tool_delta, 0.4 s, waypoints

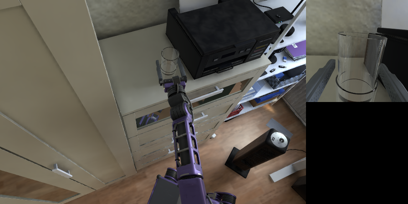R 77 637 556, -16 0 99, 99 -1 16, 80. Camera 1981, 2 87 49, 100 -2 0

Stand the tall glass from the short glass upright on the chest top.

R500500500500500500493
